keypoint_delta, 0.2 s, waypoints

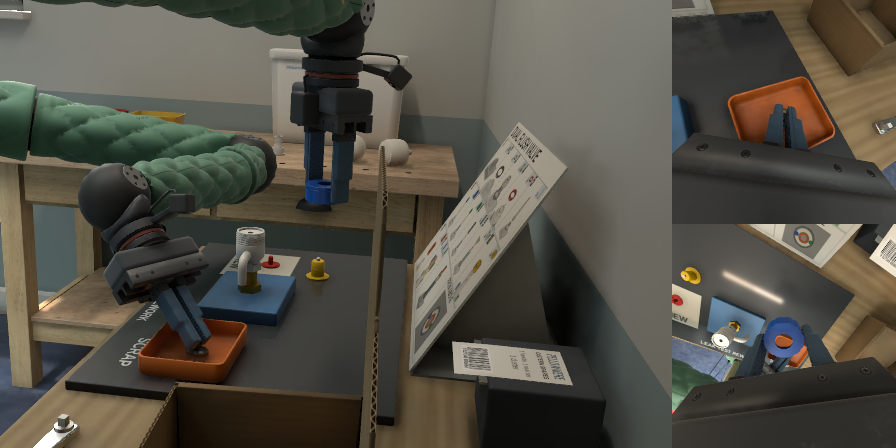R -2 184 839, 0 100 0, 52 0 -85, 50. L -147 355 776, 58 65 -49, -64 0 -77, 5. Base. Camera 396, 1 26 96, 100 -5 0

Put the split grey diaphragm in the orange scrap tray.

R500500500504500491494500508 L500504500484499480516499518 B500500500
